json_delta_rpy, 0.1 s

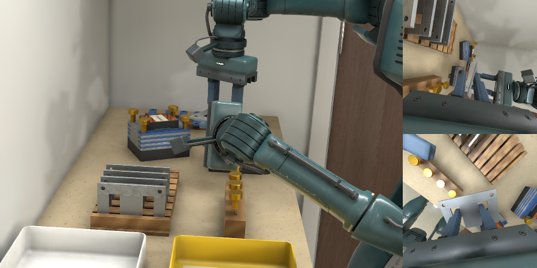R 409 -124 169, 0 0 -100, 73 -68 0, 40. L 462 -8 169, 14 -95 -29, -8 -30 95, 17. Base. Camera 646 1118 553, -15 -94 -32, -99 14 5

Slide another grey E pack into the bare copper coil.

{"right": {"position": {"x": -5.4, "y": -18.0, "z": -4.5}, "rotation": {"roll": 0.0, "pitch": -0.2, "yaw": -10.0}, "grip": 0.25}, "left": {"position": {"x": 12.5, "y": -2.8, "z": -1.3}, "rotation": {"roll": 7.2, "pitch": -2.3, "yaw": 0.9}}}
